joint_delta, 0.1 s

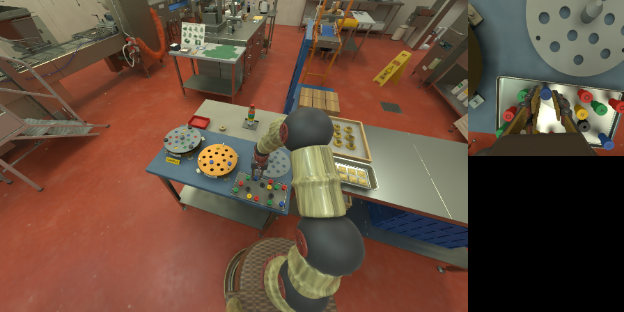R joints -4 18 37 95 0 29 14, 556 33 896, 1 0 -100, -17 -99 0, 26. Torso joints 277. Camera 54 190 1761, 61 -2 -79, -2 -100 0

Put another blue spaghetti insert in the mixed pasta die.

R499495497502500506501491
